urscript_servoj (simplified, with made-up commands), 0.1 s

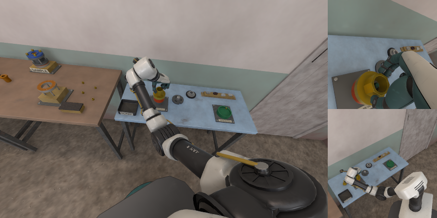R joints 48 -1 73 -38 -101 68, 597 -324 133, -1 0 -100, 19 -98 0, 47, tips 15 17 124, 24 79 125, 6 79 125, -10 40 66, -21 39 59. Torso joints 218. Base. Head -30 45. Camera 137 -44 655, 49 -35 -80, -49 -87 8
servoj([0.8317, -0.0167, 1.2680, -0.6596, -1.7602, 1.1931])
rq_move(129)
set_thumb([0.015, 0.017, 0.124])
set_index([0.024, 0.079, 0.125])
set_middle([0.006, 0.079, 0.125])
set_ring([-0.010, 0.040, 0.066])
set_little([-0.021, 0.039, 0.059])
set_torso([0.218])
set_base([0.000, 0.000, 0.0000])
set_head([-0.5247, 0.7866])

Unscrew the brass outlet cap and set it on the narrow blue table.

servoj([0.8206, -0.0159, 1.2597, -0.6562, -1.7425, 1.2060])
rq_move(117)
set_thumb([0.015, 0.013, 0.124])
set_index([0.023, 0.081, 0.125])
set_middle([0.006, 0.081, 0.125])
set_little([-0.021, 0.039, 0.060])
set_base([0.000, 0.000, 0.0004])
